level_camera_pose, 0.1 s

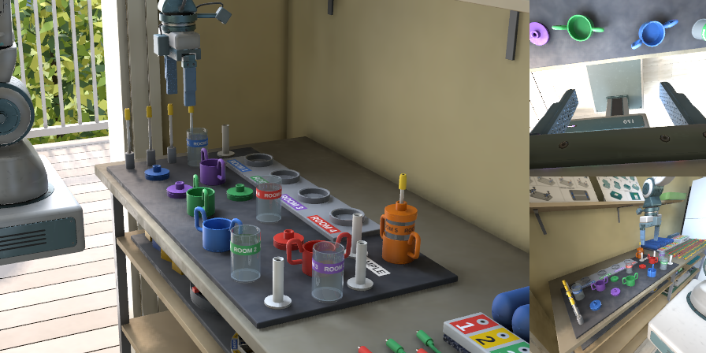R -158 358 1524, 0 100 0, 41 0 -91, 96. Base. Camera 656, 0 33 95, 100 0 0
R460589631500600500541500409096 B500500500

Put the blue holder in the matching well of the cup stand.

R464600627500600500536500407081
